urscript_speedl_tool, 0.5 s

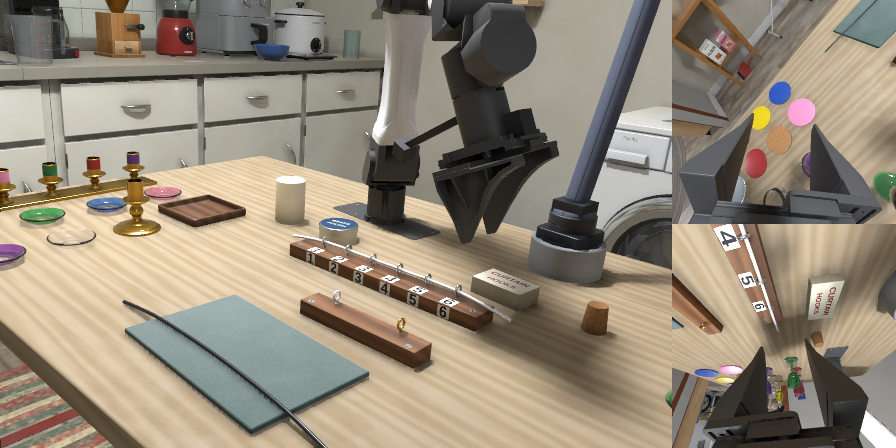R 173 223 685, 30 91 -30, 68 1 73, 52. L 267 150 366, -70 63 -33, 9 55 83, 75. Camera 326, 2 31 95, 100 -5 0

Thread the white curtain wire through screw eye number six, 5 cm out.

speedl(in_tool([0.053, 0.030, -0.094, -0.02, 0.04, 0.01]), a=5) # right
rq_move(77) # right
speedl(in_tool([0.000, 0.000, 0.000, 0.00, 0.00, 0.00]), a=5) # left
rq_move(0) # left
